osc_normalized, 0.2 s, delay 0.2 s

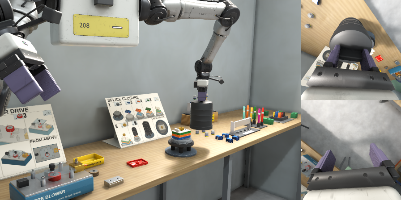R 545 -285 438, 34 46 -82, 88 -46 10, 94. L -132 655 282, 0 1 -100, 71 -70 -1, 56. Base. Camera 1092 -363 502, -86 48 -15, 49 87 1

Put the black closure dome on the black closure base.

[0.000, 0.000, 0.000, 0.000, 0.000, 0.000, -1.00, 0.043, -0.265, 0.059, 0.000, 0.000, 0.000, 0.03, 0.000, 0.000, 0.000]
